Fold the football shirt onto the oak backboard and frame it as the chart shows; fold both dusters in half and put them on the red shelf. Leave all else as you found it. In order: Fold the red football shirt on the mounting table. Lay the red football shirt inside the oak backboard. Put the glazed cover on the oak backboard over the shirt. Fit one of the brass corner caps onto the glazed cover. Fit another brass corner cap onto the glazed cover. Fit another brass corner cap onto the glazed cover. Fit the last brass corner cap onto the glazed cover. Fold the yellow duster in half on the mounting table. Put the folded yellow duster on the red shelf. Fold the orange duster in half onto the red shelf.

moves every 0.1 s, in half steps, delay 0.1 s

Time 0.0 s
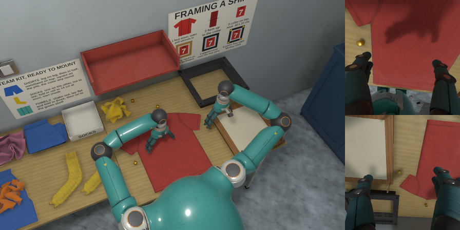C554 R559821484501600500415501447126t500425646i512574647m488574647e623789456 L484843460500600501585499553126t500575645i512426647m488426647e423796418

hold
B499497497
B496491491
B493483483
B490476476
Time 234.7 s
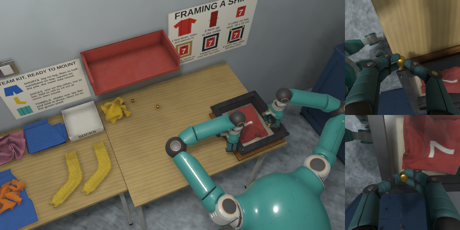C554 R632835486500600500459500591007t500488644i512511645m488514646e703793475 L572835452499600500493500600008t500512644i512488645m488487646e505791424

R566500491 L552500503
R561500491 L550500503
R560500493 L547500502
R555500493 L542500503
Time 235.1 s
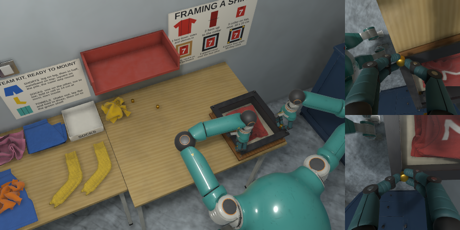C554 R647835484500600500459500591007t500488644i512511645m488514646e716791464 L584835453499600500493500600008t500512644i512488645m488487646e515790430

R534500495 L525500504
L508498501
hold
hold
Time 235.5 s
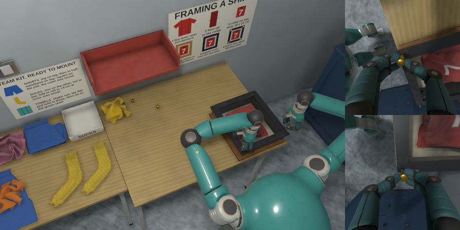C554 R654835483500600500459500591007t500488644i512511645m488514646e722790456 L590835453499600500493500600008t500512644i512488645m488487646e520790432

R502502499501500502500 L501504502
R504506495 L501506502499500498500
R505508494503500500500 L502508503498500497500
R504510495504500502500 L502510503496500495500
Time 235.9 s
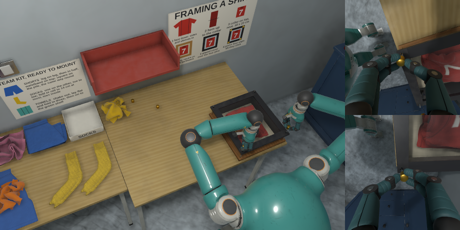C554 R655836482500600500459500591007t500488644i512511645m488514646e723790455 L590835454500600500493500600008t500512644i512488645m488487646e520790433

R504514495504500502500 L502514503496500495500
R504516495504500502500 L502514503498500494500
R502514496504500502500 L501514502
R500512497 L500512500499500498500
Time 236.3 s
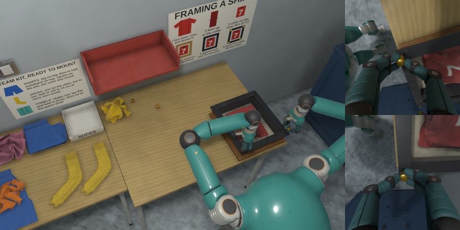C554 R655839481499600503459496591007t500488644i512511645m488514646e725789452 L591838454504600498493503600008t500512644i512488645m488487646e519793433

R500510500 L500512500
R500508500 L501510502
R500504500
hold
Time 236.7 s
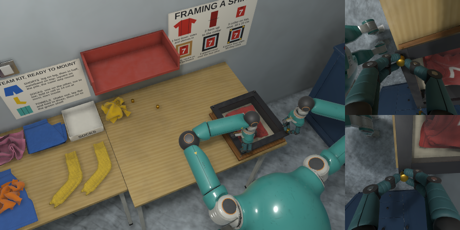C554 R655841481498600504459495591007t500488644i512511645m488514646e725789452 L591841454504600497493503600008t500512644i512488645m488487646e519795433

R500500500
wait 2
R500502500 L497502500
R500506500 L497504500
R500506500
R500504500
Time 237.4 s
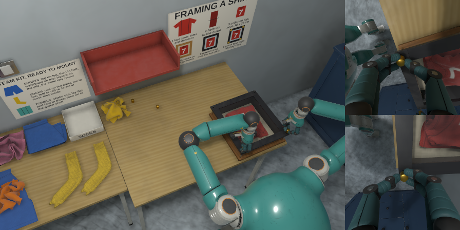C554 R655842481498600504459495591007t500488644i512511645m488514646e725789451 L591841454504600497493503600008t500512644i512488645m488487646e518795433

L500502500
R500502500
R500504500
hold
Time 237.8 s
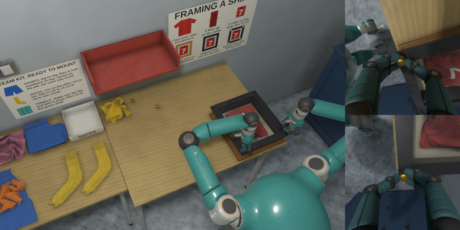C554 R655843481498600504459495591007t500488644i512511645m488514646e725789451 L591842454504600497493503600008t500512644i512488645m488487646e518795433

L500502500
hold
R500502500 L500502500
L500502500
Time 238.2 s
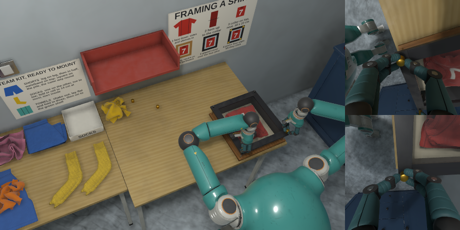C554 R655843481498600504459495591007t500488644i512511645m488514646e725789451 L591842454504600497493503600008t500512644i512488645m488487646e518795433

hold
hold
L500502500
R500504500 L500504500
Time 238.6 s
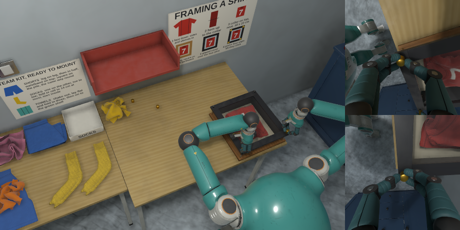C554 R655843481498600504459495591007t500488644i512511645m488514646e725790451 L591842454504600497493503600008t500512644i512488645m488487646e518796433

R500508500 L500506500
R500510500 L500506500
R502508499i500490496m500484494 L500506500
R502510499t500515493m500483493 L500508500
